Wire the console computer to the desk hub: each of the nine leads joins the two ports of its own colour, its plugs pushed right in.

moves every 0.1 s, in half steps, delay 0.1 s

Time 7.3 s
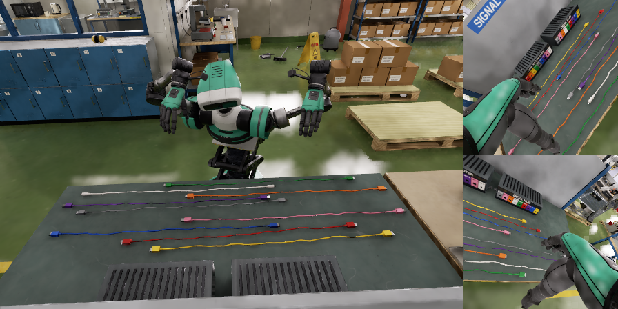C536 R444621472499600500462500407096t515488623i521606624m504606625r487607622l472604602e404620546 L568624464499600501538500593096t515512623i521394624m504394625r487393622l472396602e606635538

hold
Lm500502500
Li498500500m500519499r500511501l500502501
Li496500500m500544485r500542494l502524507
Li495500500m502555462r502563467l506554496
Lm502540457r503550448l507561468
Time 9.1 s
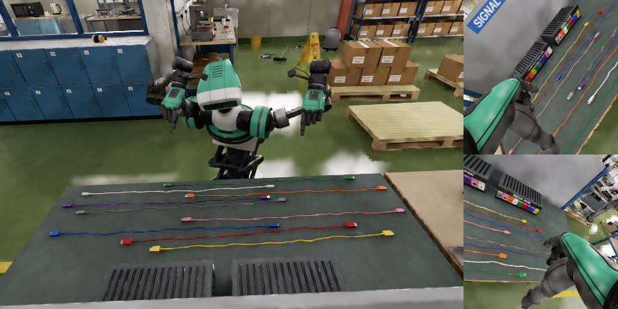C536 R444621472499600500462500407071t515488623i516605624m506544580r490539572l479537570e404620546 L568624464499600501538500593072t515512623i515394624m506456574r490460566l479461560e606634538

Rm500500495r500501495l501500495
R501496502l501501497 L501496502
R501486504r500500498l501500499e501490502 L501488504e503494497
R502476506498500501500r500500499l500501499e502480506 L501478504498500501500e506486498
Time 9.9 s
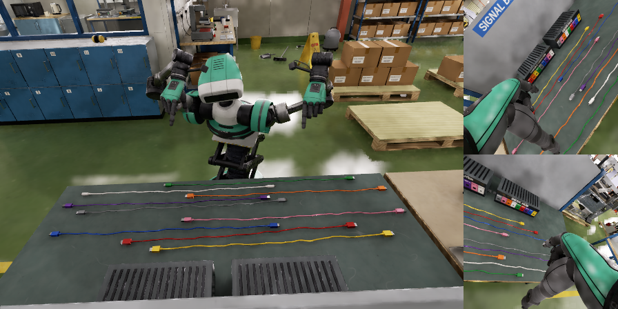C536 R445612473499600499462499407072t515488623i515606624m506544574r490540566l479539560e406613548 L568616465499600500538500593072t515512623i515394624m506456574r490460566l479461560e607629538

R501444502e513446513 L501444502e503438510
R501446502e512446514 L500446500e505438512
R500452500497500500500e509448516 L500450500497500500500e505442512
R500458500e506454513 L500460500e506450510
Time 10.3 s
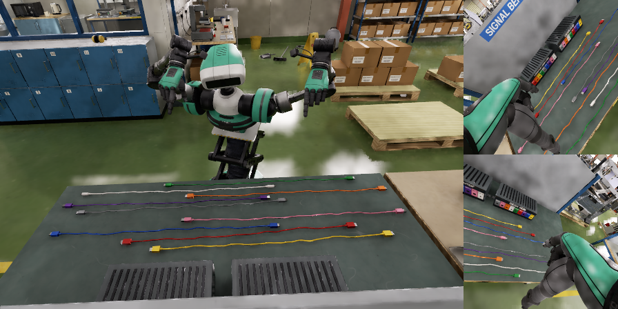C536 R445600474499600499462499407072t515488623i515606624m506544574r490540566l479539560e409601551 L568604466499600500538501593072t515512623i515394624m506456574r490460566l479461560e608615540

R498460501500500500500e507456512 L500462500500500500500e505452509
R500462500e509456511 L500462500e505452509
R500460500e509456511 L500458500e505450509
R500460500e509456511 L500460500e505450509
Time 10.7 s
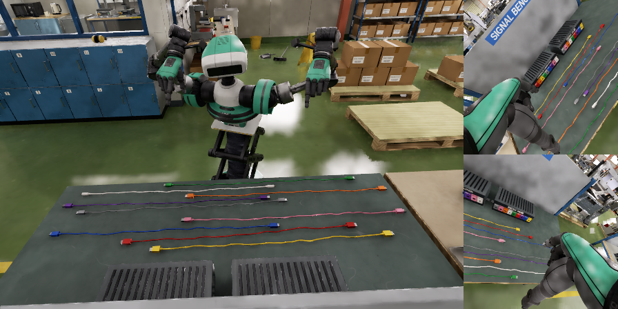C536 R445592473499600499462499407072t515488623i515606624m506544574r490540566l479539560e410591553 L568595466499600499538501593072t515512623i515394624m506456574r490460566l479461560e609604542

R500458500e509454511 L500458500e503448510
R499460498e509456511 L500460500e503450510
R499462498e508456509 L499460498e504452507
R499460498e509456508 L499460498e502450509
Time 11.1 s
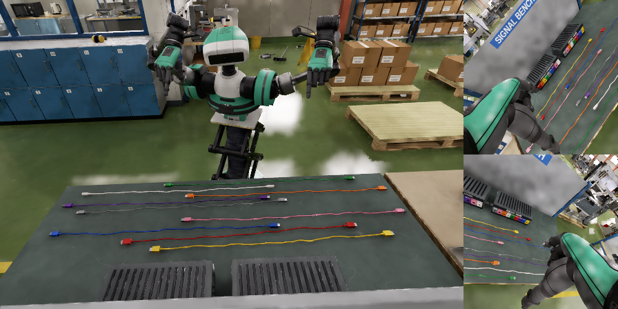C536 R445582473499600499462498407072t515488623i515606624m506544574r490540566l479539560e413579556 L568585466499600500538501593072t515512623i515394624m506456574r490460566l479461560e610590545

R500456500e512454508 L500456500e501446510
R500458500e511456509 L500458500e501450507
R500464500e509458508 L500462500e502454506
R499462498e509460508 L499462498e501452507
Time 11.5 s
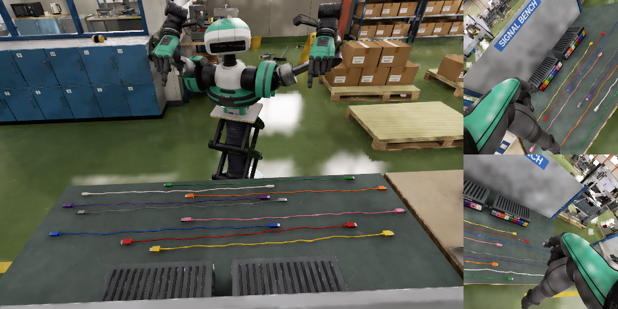C536 R445573473499600499462498407072t515488623i515606624m506544574r490540566l479539560e415570558 L568576466499600500537501593072t515512623i515394624m506456574r490460566l479461560e610579546

R499462498e511460507 L499462498e501452507
R500462500e511460507 L500460500e500454506
R500464500e509462505 L500462500e500456503
R500464500e509462505 L500462500500500500500e500456503
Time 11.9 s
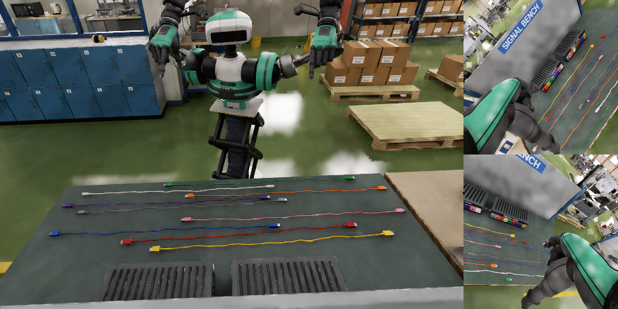C536 R445565473499600499462498407072t515488623i515606624m506544574r490540566l479539560e418561559 L568568465499600500538501593072t515512623i515394624m506456574r490460566l479461560e610569548

R499466498502500499500e508462504 L499466498e501458504
R499462498e511460504 L499464498e500454503
R499460498e509460505 L499462498e500454503
R499462498e509460505 L500460500500500500500e500454503
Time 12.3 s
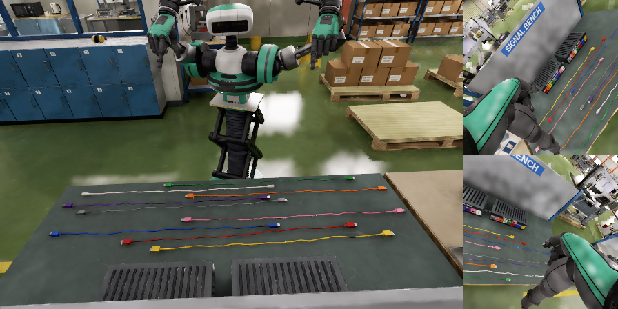C536 R445558473500600500462499407072t515488623i515606624m506544574r490540566l479539560e419555560 L568561465499600500537501593072t515512623i515394624m506456574r490460566l479461560e610562548

R502464499e508460504 L500462500e498456501
R502464499e508462504 L499462498e500458500
R499468498e503464503 L499468498500500500500e503462500
R499476498e498466504 L499476498e506466500
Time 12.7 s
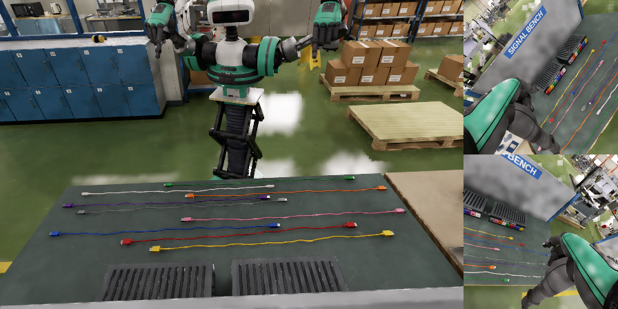C536 R445550472499600500462499407072t515488623i515606624m506544574r490540566l479539560e421547561 L568553465499600500538500593072t515512623i515394624m506456574r490460566l479461560e610552549

R499484498e498478501 L499484498e504478499
Re500492500 Le500492497
R499500498
hold
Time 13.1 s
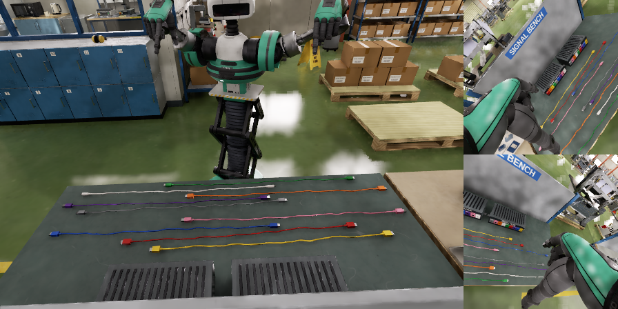C536 R444548472499600500462499407072t515488623i515606624m506544574r490540566l479539560e421542561 L568551464499600500537500593072t515512623i515394624m506456574r490460566l479461560e610548549

hold
hold
R500496503
B501500501
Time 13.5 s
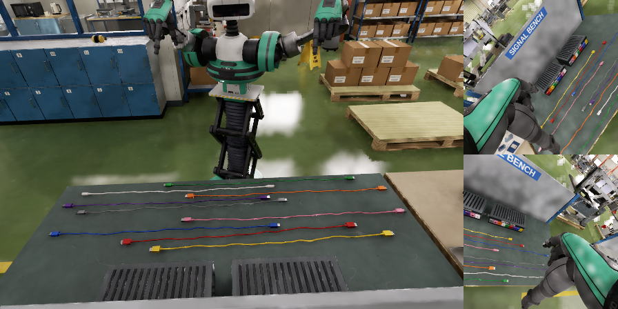C536 R444548472499600500462499407072t515488623i515606624m506544574r490540566l479539560e421542561 L568551464499600500538500593072t515512623i515394624m506456574r490460566l479461560e610548549

B505500503
L499498498502500499500 B510500507
B514500510
B519500512
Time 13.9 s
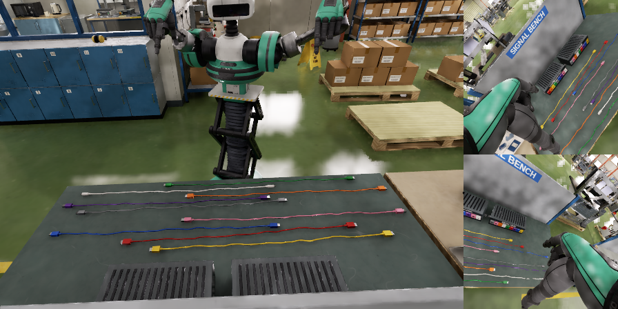C536 R445547469499600499463499407072t515488623i515606624m506544574r490540566l479539560e421542559 L569550463500600500536500593072t515512623i515394624m506456574r490460566l479461560e610548548

B523499515
B527499518
B530500521
B533500522
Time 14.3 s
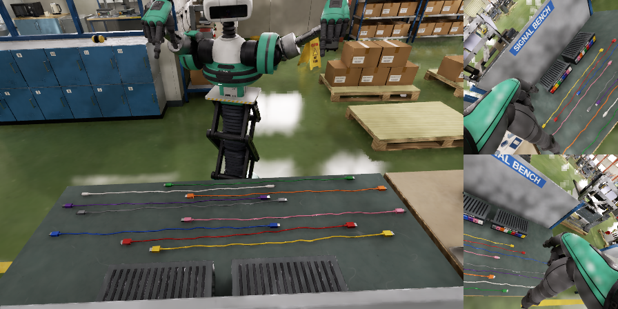C536 R447548457499600499468499405072t515488623i515606624m506544574r490540566l479539560e419542546 L571551457500600501532500595072t515512623i515394624m506456574r490460566l479461560e608547544

B535500524
B538500526
B540500528
B541500528
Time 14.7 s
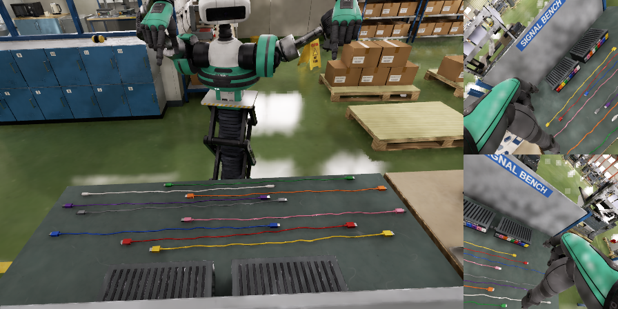C536 R453548438499600499475499403072t515488623i515606624m506544574r490540566l479539560e418542526 L576551448500600501525500597072t515512623i515394624m506456574r490460566l479461560e607547538

B542500528
B543500529
B543500529
B542500528
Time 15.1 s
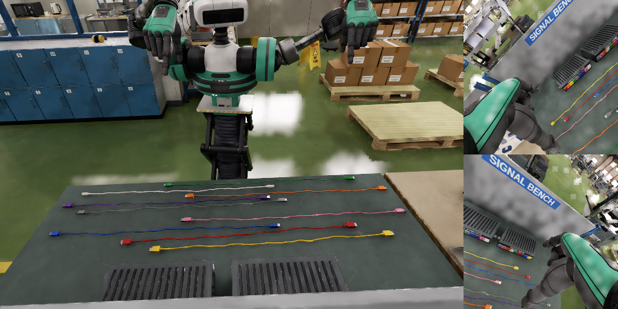C536 R460548417500600499484499401072t515488623i515606624m506544574r490540566l479539560e418542503 L582551437499600501516500599072t515512623i515394624m506456574r490460566l479461560e605547530

B540500527
B538500527
B537500525
B534500523
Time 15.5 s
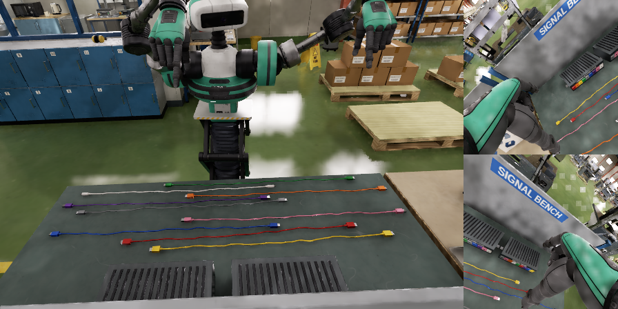C536 R469548398500600500492499400072t515488623i515606624m506544574r490540566l479539560e420542480 L589551428499600501508499600072t515512623i515394624m506456574r490460566l479461560e604547522

B531500521
B528500519
L501498504 B524500516
B520500513
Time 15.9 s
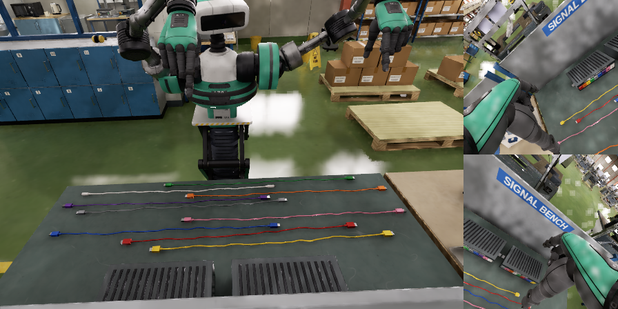C536 R477548384500600500498499400072t515488623i515606624m506544574r490540566l479539560e423542462 L595551421499600501502499600072t515512623i515394624m506456574r490460566l479461560e604547516

R500498506500500500500 B515500511
B511500508
B506500504
hold
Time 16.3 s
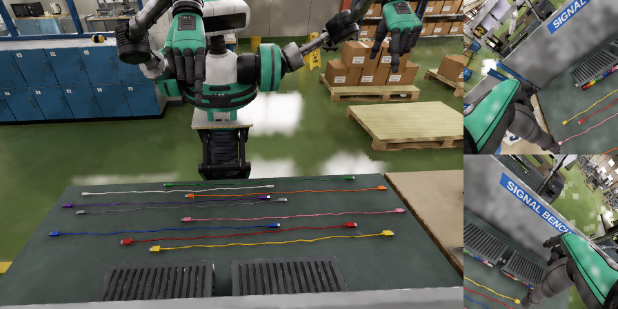C536 R481548378500600500501500400072t515488623i515606624m506544574r490540566l479539560e425542452 L598551418499600501499499600072t515512623i515394624m506456574r490460566l479461560e604547513

hold
hold
L501500502
L504508499502502499500
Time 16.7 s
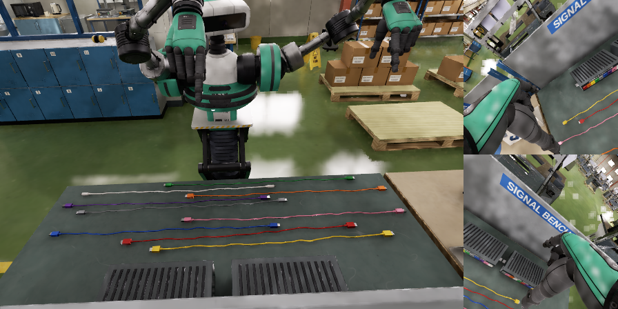C536 R481548379500600499501499400072t515488623i515606624m506544574r490540566l479539560e425542452 L598550419499600500499500600072t515512623i515394624m506456574r490460566l479461560e604547513

L512520498502504496500
L518532500505506493500
L524544501505508491500e516532494
L530558501507510489500e522546492
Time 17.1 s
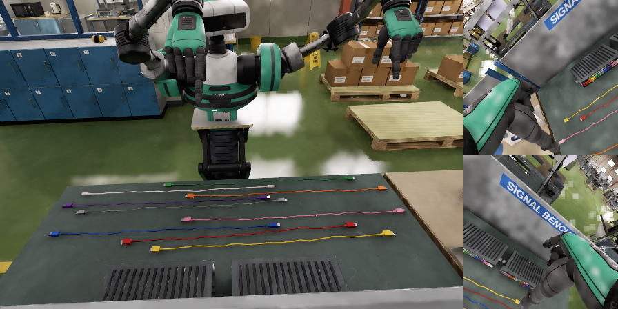C536 R481548378500600500501500400072t515488623i515606624m506544574r490540566l479539560e425542452 L601556419503600503502497600072t515512623i515394624m506456574r490460566l479461560e606550513

L533568501508514485500e522552492
L534578500509516482500e522558492
L533588499510520481500e521566490
L528594500510522481500e519576489
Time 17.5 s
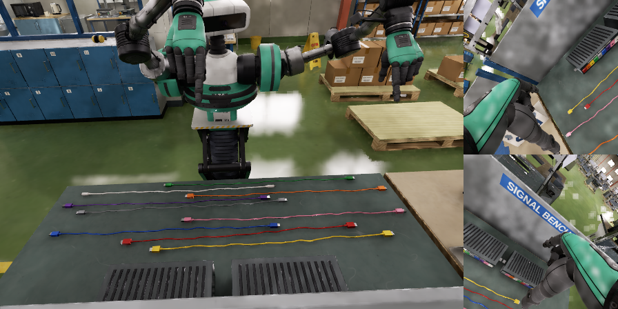C536 R481548378500600500501500400072t515488623i515606624m506544574r490540566l479539560e425542452 L608571419515599507512491599072t515512623i515394624m506456574r490460566l479461560e610561511

L523602499510524478500e517588489
L516604497509528477500
L510608497511530475500
L502612493511528475500
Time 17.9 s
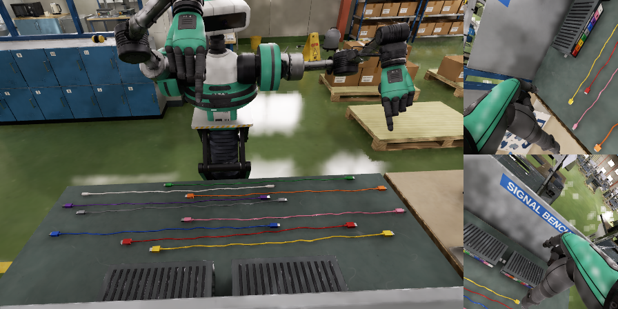C536 R481548378500600500501500400072t515488623i515606624m506544574r490540566l479539560e425542452 L614596418535593509531479593072t515512623i515394624m506456574r490460566l479461560e614585508

L497618490511524475500e487604482
L490630488509514474500e477612482
L480642488511502475500e469610484
L469646494511492475500e463598490
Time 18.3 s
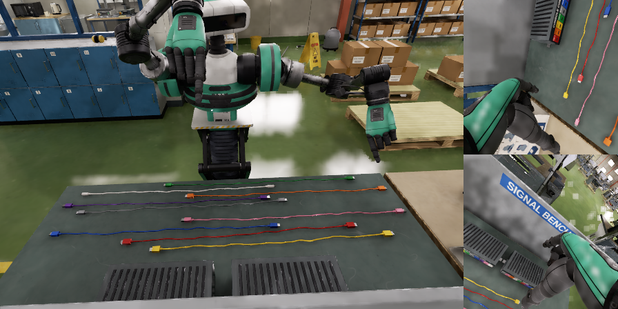C536 R481548378500600500501500400072t515488623i515606624m506544574r490540566l479539560e425542452 L613620416550586511537468587072t515512623i515394624m506456574r490460566l479461560e611602505

L454642502511486475500e458592493
L441634510508484475500e453586500
L429622515502486477500e450582506
L418604517496490477500e445576509
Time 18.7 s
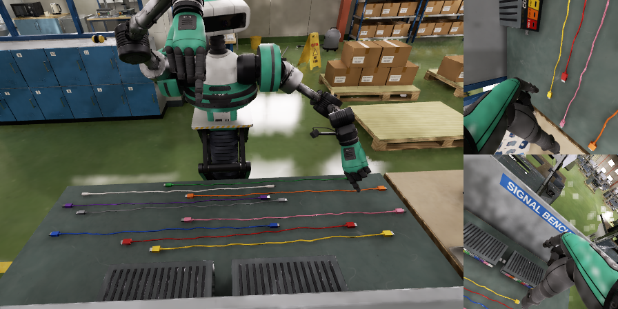C536 R481548378500600500501500400072t515488623i515606624m506544574r490540566l479539560e425542452 L603650417563575522522456587072t515512623i515394624m506456574r490460566l479461560e602623504

L409588519490490479500e442570512
L403568518486492483500e439564515
L399550520484494487500e438558516
L397534521481496490500e436550517
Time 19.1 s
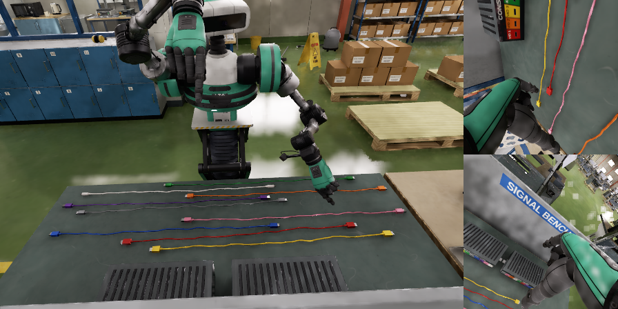C536 R481548378500600500501500400072t515488623i515606624m506544574r490540566l479539560e425542452 L584667421571568521510461592072t515512623i515394624m506456574r490460566l479461560e590638506

L400520518478496492500e437544519
L406508519475494495500e442538518
L412496519475494498500e443532516
L420490520476496499500e448526515
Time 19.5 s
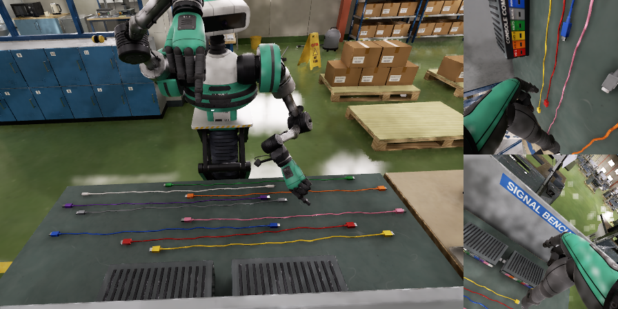C536 R481548378500600500501500400072t515488623i515606624m506544574r490540566l479539560e425542452 L563671425573567513504477597072t515512623i515394624m506456574r490460566l479461560e576648510

L430484517479496500500e452522514
L440482516481494503500e458518512
L449482514484494503500e464514510
L459482511486496502500e471510509
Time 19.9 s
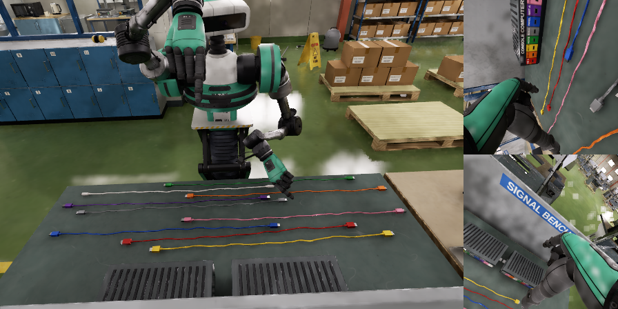C536 R481548378500600500501500400072t515488623i515606624m506544574r490540566l479539560e425542452 L547667428572570504500494600072t515512623i515394624m506456574r490460566l479461560e564653514

L471486509488498502500e478506508
L481490505494498502500e487504506
L491494502497498503500e491502502
hold
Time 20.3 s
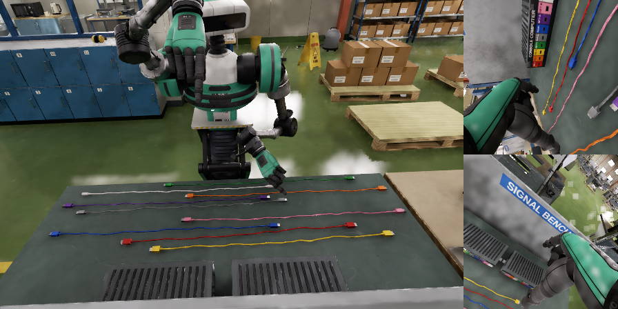C536 R481548378500600500501500400072t515488623i515606624m506544574r490540566l479539560e425542452 L542665429571571501499500600072t515512623i515394624m506456574r490460566l479461560e561654515

hold
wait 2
R503502500502500499500
R511508501503498495500
R521518500505496491500
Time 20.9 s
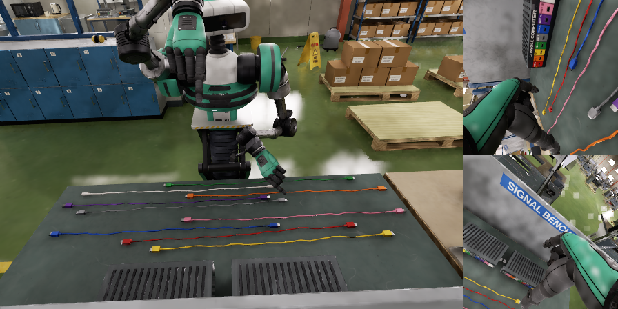C536 R482548378501600501501501400072t515488623i515606624m506544574r490540566l479539560e425542452 L542665429570571501498500600072t515512623i515394624m506456574r490460566l479461560e561654515

R528524502507494486500
R537530503507492481500
R544534505511492475500
R552538509514490473500
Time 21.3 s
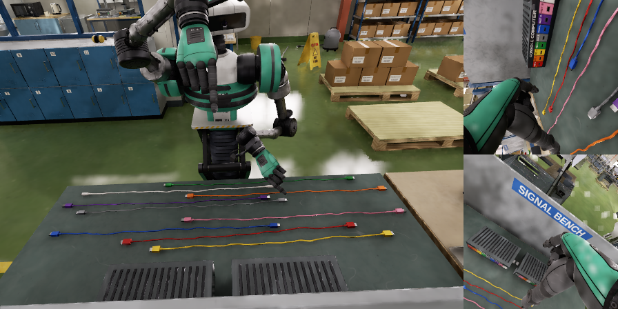C536 R489554379512599506506505400072t515488623i515606624m506544574r490540566l479539560e425545450 L542665429570571501498500600072t515512623i515394624m506456574r490460566l479461560e561654515

R557540512517490467500
R562540518520490462500
R565538521525492458500
R564532527528492453500e492566475
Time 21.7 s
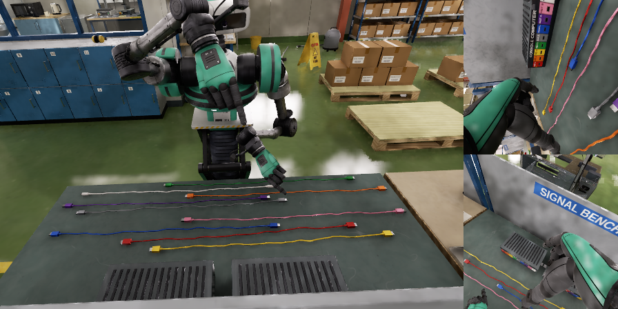C536 R503562382535591520516515402072t515488623i515606624m506544574r490540566l479539560e423553446 L542665429570571501498500600072t515512623i515394624m506456574r490460566l479461560e561654515

R563526531533494449500
R558516532537496445500
R553504532541498443500
R541494531545500439500
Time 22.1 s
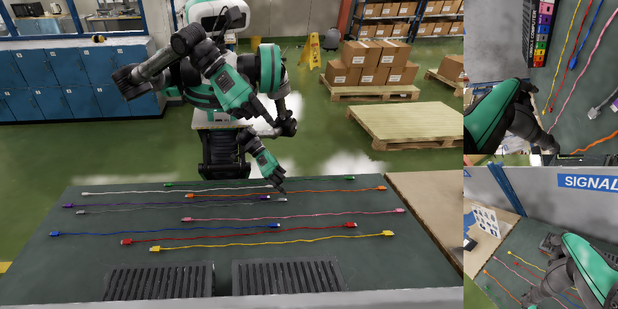C536 R519566391568559544531532410072t515488623i515606624m506544574r490540566l479539560e421571440 L542665429570571501498500600072t515512623i515394624m506456574r490460566l479461560e561654515

R526482525551502436500e486592493
R509472516557504434500
R491466505561506433500
R471462493566508432500
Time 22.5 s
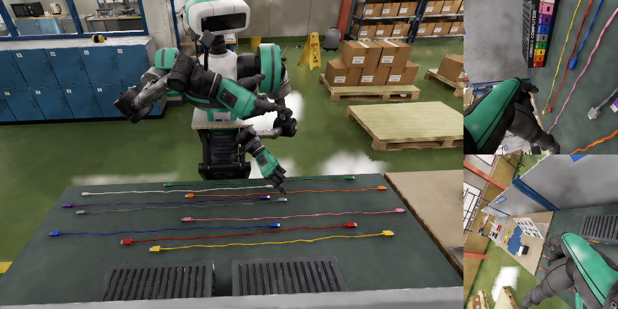C536 R523559395584500554548547426072t515488623i515606624m506544574r490540566l479539560e417590440 L542665429570571501498500600072t515512623i515394624m506456574r490460566l479461560e561654515

R448464478568508432500e482602523
R424468465571510430500e484606531
R399480451574510430500e482604541
R377494441574510430500
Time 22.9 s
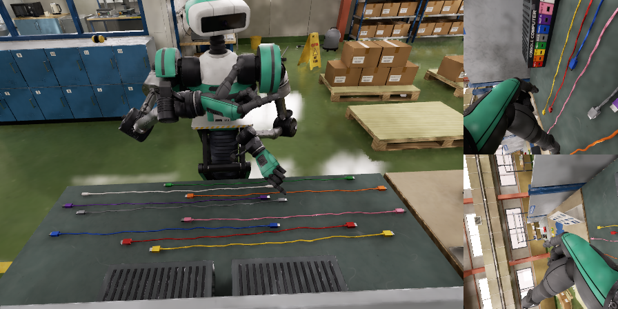C536 R510550389574442535566551445072t515488623i515606624m506544574r490540566l479539560e414606444 L542665429570571501498500600072t515512623i515394624m506456574r490460566l479461560e561654515

R359514435576510429500
R343534434576512429500
R328556435573512428500
R319578443570512428500
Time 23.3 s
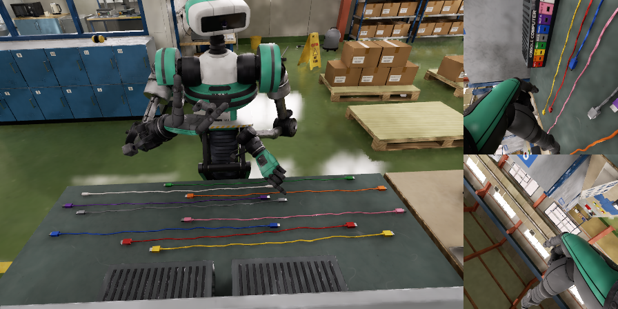C536 R478553373534407486586536464072t515488623i515606624m506544574r490540566l479539560e409626456 L542665429570571501498500600072t515512623i515394624m506456574r490460566l479461560e561654515

R314598455569512429500
R314614471566514429500
R316624490562516430500
R320632510558516433500
